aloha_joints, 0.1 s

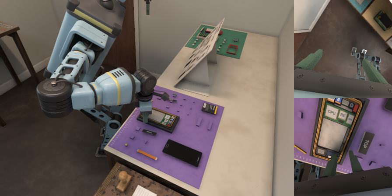R joints 88 100 -63 133 -91 81 -151, 327 -435 33, 0 0 -100, 10 -100 0, 32. L joints 48 103 7 123 113 -102 35, 345 429 209, 0 0 -100, 0 -100 0, 110. Torso joints 331. Base. Camera 332 -1022 689, 0 74 -68, 100 0 0
[0.842, 1.796, 0.115, 2.151, 1.979, -1.773, 0.604, 1.00, 1.536, 1.738, -1.100, 2.324, -1.581, 1.417, -2.630, 0.29, 0.331, 0.000, 0.000, 0.000]

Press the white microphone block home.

[0.839, 1.798, 0.117, 2.151, 1.980, -1.771, 0.604, 1.00, 1.533, 1.736, -1.103, 2.323, -1.586, 1.414, -2.628, 0.29, 0.331, 0.000, 0.000, 0.000]
